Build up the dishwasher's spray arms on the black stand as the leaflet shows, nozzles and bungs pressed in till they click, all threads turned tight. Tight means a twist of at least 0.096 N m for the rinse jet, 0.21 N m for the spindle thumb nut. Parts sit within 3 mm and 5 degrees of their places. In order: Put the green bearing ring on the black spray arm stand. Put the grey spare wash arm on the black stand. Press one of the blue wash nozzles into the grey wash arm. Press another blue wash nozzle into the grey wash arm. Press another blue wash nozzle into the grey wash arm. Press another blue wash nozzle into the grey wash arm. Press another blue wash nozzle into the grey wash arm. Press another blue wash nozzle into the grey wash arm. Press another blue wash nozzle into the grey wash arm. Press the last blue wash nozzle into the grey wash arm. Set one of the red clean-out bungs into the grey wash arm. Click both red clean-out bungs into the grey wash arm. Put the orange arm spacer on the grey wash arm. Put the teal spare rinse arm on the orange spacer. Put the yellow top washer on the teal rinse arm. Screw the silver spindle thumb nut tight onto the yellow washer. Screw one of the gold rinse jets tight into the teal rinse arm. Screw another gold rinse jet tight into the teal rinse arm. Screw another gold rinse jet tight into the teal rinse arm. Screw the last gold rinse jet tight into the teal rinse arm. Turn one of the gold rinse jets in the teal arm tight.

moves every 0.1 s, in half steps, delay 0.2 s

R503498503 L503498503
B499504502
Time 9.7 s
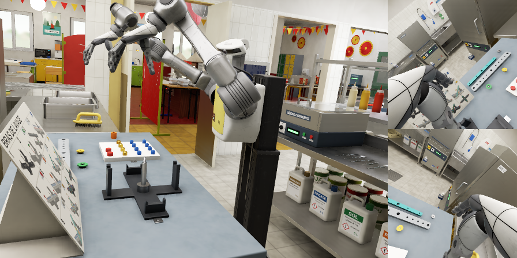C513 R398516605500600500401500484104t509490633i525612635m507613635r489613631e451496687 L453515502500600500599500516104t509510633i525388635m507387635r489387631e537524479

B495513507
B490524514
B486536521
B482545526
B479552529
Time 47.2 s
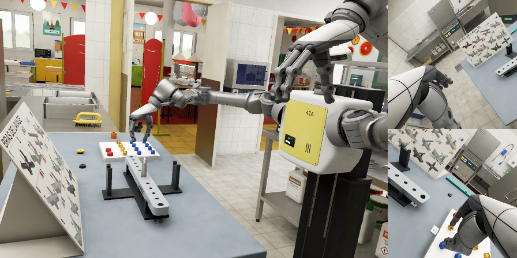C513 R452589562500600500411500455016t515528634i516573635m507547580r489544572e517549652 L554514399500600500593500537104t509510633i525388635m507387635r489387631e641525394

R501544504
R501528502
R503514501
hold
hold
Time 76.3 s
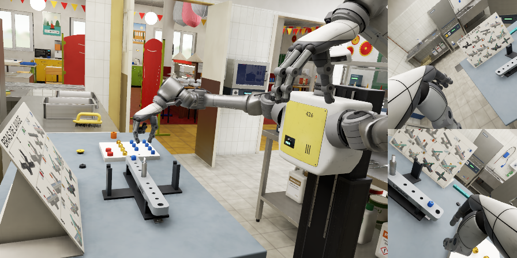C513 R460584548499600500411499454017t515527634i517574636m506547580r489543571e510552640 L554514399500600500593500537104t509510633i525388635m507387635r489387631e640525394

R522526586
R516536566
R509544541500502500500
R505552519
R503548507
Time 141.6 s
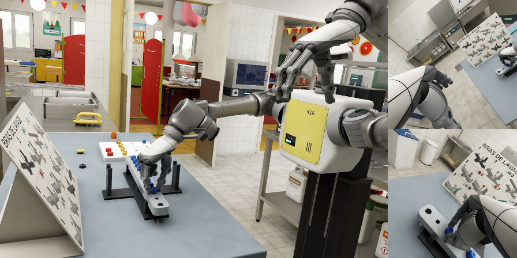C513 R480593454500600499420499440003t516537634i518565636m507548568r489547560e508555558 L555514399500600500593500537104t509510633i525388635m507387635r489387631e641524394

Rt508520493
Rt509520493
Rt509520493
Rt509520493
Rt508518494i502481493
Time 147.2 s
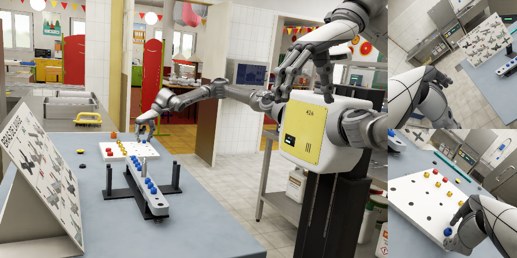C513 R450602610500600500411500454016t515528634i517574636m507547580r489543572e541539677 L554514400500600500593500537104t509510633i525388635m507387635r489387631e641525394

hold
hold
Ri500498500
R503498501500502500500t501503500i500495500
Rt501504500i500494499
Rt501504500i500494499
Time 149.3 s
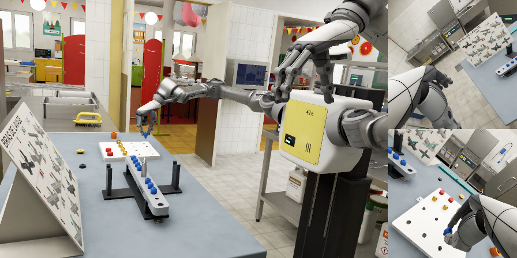C513 R454588588500600500412500453004t516536634i520563636m507547573r489544564e533541670 L554514399500600500593500537104t509510633i525388635m507387635r489387631e641525394

R523482395500496500500t503521493m500501498r500501498e442522432
R524482395500496500500e445522427
R524484395500496500500e447522422
R524484395500494500500e449516417
R523484395e451510409
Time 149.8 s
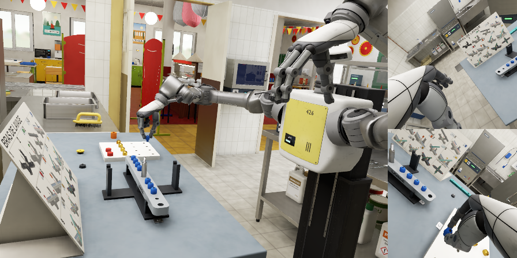C513 R460583559500600500413500450004t516536634i520563636m507548569r489545560e517548653 L554515399500600500593500537104t509510633i525388635m507387635r489387631e641524394

R523482395498496501500
R525482397498496501500
R524482399498496501500
R523484397500496500500
R523484395500496500500
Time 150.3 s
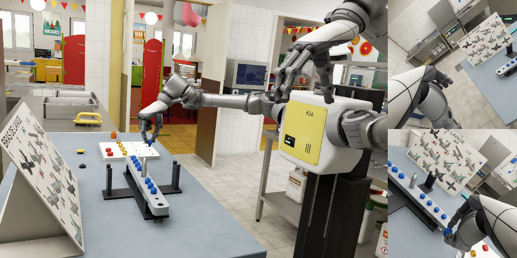C513 R466579529500600500415500447004t516536634i520563636m507548568r489546560e505551628 L554515399500600500593500537104t509510633i525388635m507387635r489387631e640525394

R523484397499496503500
R523482397499496503500
R524484399498496501500e496484399
R523490397498496501500
R524496399498496501500t505521493m500500499r499501500
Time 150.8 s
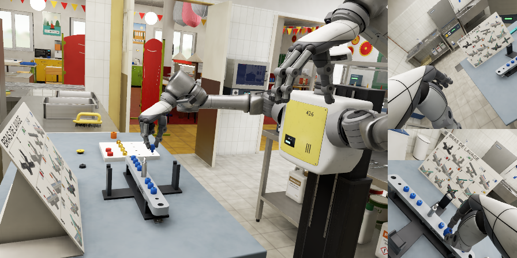C513 R472575500500600501417501444004t516536634i520563636m507548568r489546560e500549600 L554515399500600500593500537104t509510633i525388635m507387635r489387631e640525394

R523506397498496501500t505521493
R521512398499496503500t506521493r500501500
R522516400497496503500t506521493
R522516400496496501500t506521493e531500407
R521520409t506521493e535498410
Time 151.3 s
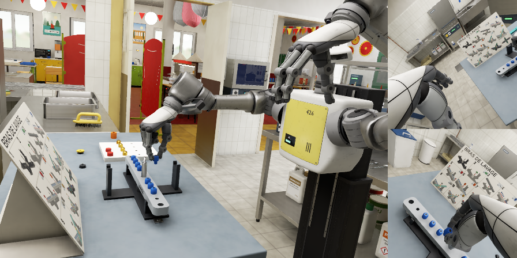C513 R478575471501600501420501440004t516536634i520563636m507548568r489547560e503547572 L554515399500600500593500537104t509510633i525388635m507387635r489387631e641524394

R517522421496498501500t506521493e534504421
R512532446t506521493e526514445
R505542474t507521493
R502540493t507521493
R501528502t507521493
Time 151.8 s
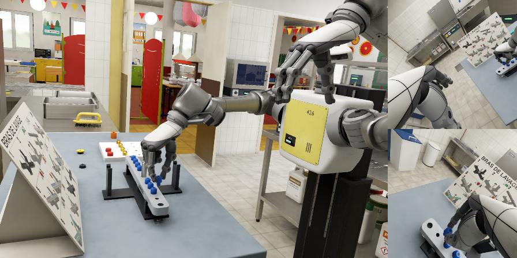C513 R484582447501600501421501438004t516536634i520564636m507548568r489547560e511547551 L555515399500600500593500537104t509510633i525388635m507387635r489387631e641524394

R501512502t507521493
Rt507521493
R501498504t507521493
Rt508521493
Rt508521492
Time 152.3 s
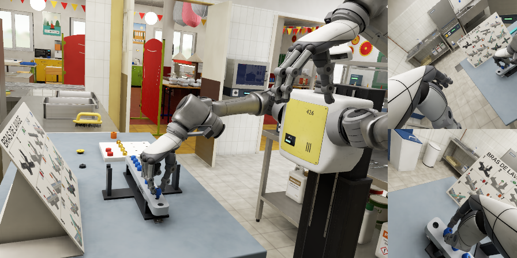C513 R484589445500600500421500439004t516536634i520564636m507548568r489547560e512551550 L554515399500600500593500537104t509510633i525388635m507387635r489387631e641524394

Rt508521492
R500498504t508521493
R500498506t508520493
Rt508520493i501478491
Rt509520493
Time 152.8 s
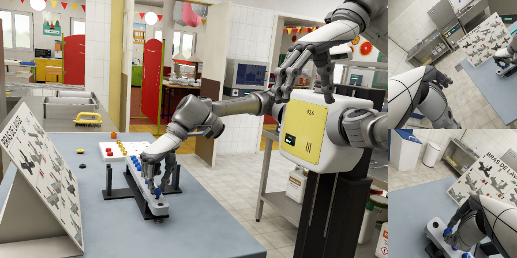C513 R483589445500600499421500439004t516536634i520564636m507548568r489547560e512552550 L554515399500600500593500537104t509510633i525388635m507387635r489387631e641524394

Rt509521493i502479492
Rt509521492i504480492
R501498502t509520493i504479492
R499502503t509520493
R499506503t509520493
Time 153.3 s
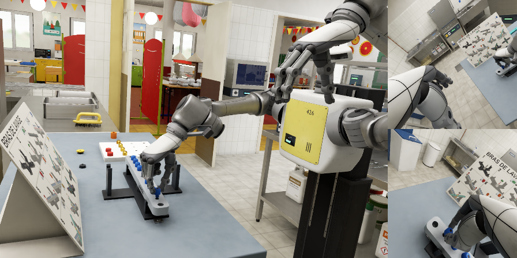C513 R483589446500600499421500439004t516536634i517564636m507548567r489547560e512552551 L554515399500600500593500537104t509510633i525388635m507387635r489387631e641524394

R501508502t509520493i502478491
R501506504t509520493
R501502504t509520493
Rt509520493i504479492
Rt509520493
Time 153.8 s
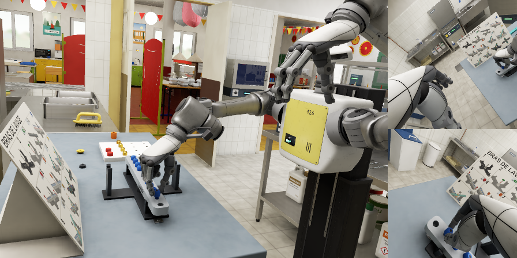C513 R483590446500600499421500438004t516536634i517564636m507548567r489547560e512553551 L555515399500600500593500537104t509510633i525388635m507387635r489387631e641524394

Rt509520493
R501496502t509520493i503478491
R501490502t509520493
R501486504t509520493
R501488504t509520493i504479492
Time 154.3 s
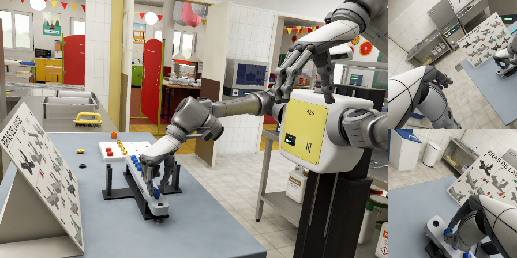C513 R483590446500600500421500439004t516536634i517564636m507548567r489547560e512553551 L554515399500600500593500537104t509510633i525388635m507387635r489387631e641524394

Rt509520493
Rt509520493
Rt509520493i503478491
Rt509520493
R501496504t509520493i502477491
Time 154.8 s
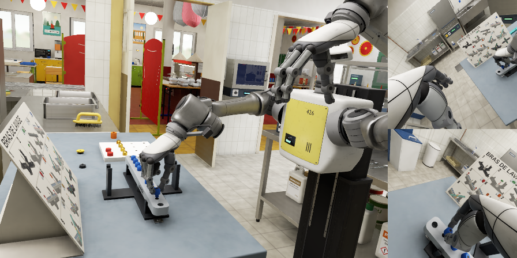C513 R483589446500600499421500439004t516536634i518564636m507548567r489547560e512552551 L554515399500600500593500537104t509510633i525388635m507387635r489387631e641524394

Rt509520493
Rt509520493i500477490
Rt510520493
Rt510520493i501478491
Rt510520493i504480492
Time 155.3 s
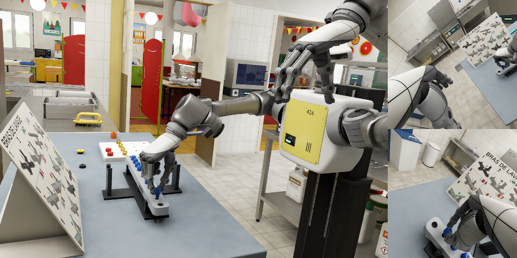C513 R483588446500600499421500439004t516536634i520564636m507548567r489547560e512552551 L554515399500600500593500537104t509510633i525388635m507387635r489387631e641524394

Rt510520493
Rt510520493
Rt510520493i503478491
R503500503t510520493
R503504503t510520493
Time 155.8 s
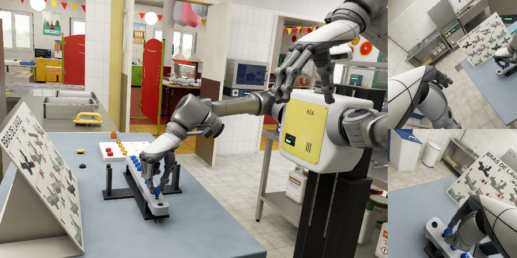C513 R483588446500600499421500439004t516536634i519564636m507548567r489547560e512552551 L554515399500600500593500537104t509510633i525388635m507387635r489387631e641524394

R503508503t510520493i501477490
R501508502t511520493
R501504502t511520493
Rt511520493i501478491
Rt511520493
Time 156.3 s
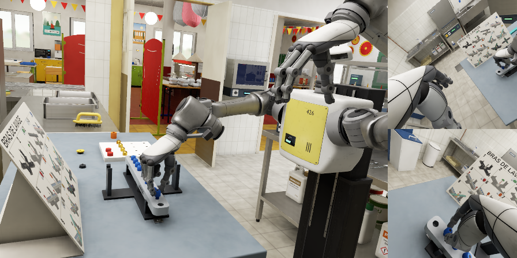C513 R483590446500600499421500439004t516536634i520564636m507548567r489547560e512553551 L554515399500600500593500537104t509510633i525388635m507387635r489387631e641524394

Rt511520493
Rt510520493i502479491
R501498504t510520493
R501496504t510520493i503479492
Rt511520493
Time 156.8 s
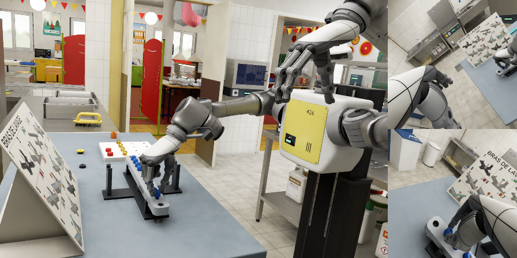C513 R483590446500600499421500438004t516536634i517564636m507548567r489547560e512553551 L554515399500600500593500537104t509510633i525388635m507387635r489387631e641524394

Rt511520493
Rt511520493
Rt511520493
Rt510520493
R501500502t510520493
R501504504t510520493
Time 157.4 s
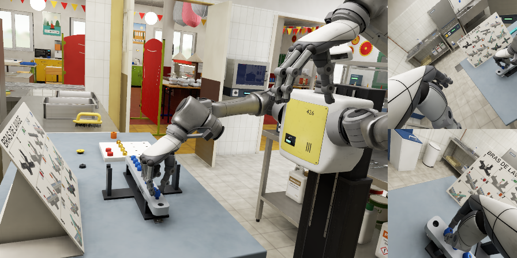C513 R483590446500600499421500439004t516536634i517564636m507548567r489547560e512553551 L554515399500600500593500537104t509510633i525388635m507387635r489387631e641524394

R501506504t510520493
R501506502t510519493
R501506502502500499500t510519493
Rt510519493
Rt510519493
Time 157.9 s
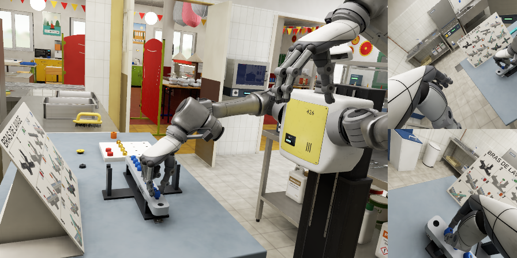C513 R483591446500600499421500439004t516536634i517564636m507548567r489547560e512553551 L555514399500600500593500537104t509510633i525388635m507387635r489387631e641524394

R503502503t510519493
R503500503t510519493
Rt510519494
R501498502t510519494
R501498504t510519493
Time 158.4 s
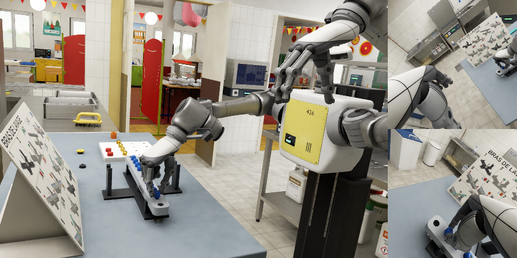C513 R483591446500600500421500439004t516537633i517564636m507548567r489547560e512553550 L554515399500600500593500537104t509510633i525388635m507387635r489387631e641524394

R501502504t510519493i504478491
Rt510519493
R501504504t510519493
Rt510519494
R501506504t510519494
Rt510519494
